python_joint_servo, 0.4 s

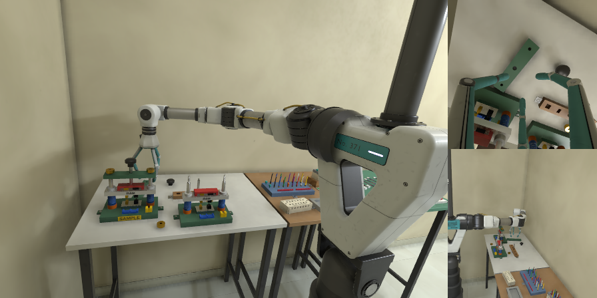R joints 67 78 -65 60 -94 88 -14, 478 -659 79, -1 2 -100, -100 8 1, 70, tips 0 -41 199, 36 21 199, -36 21 199. Torso joints 358. Base. Camera 445 305 515, -30 -91 -28, -96 28 10
arm.servo_j([1.161, 1.370, -1.138, 1.055, -1.636, 1.536, -0.250])
arm.gripper.move(0.070)
arm.move_thumb(0.000, -0.041, 0.199)
arm.move_index(0.036, 0.021, 0.199)
arm.move_middle(-0.036, 0.021, 0.199)
torso.move(0.358)
base.move(0.000, 0.000, 0.000)

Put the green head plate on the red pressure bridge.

arm.servo_j([1.131, 1.269, -1.145, 0.900, -1.667, 1.465, -0.163])
arm.move_thumb(0.000, -0.042, 0.199)
